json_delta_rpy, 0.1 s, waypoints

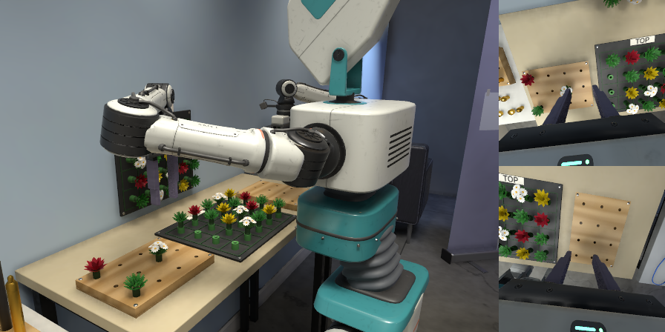R 409 -283 170, 0 1 -100, 10 -99 -1, 53. L 439 252 169, 1 -1 -100, 9 -100 1, 53. Base. Camera -281 837 489, 58 -77 -25, -80 -60 0

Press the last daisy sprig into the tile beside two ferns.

{"right": {"position": {"x": 0.0, "y": 0.3, "z": 0.1}, "rotation": {"roll": 0.1, "pitch": 0.5, "yaw": -0.3}}, "left": {"position": {"x": -24.4, "y": 39.6, "z": -8.0}, "rotation": {"roll": 0.6, "pitch": 0.5, "yaw": 0.0}}, "base": {"forward": -0.3, "left": 0.0, "turn_left": 0.0}}
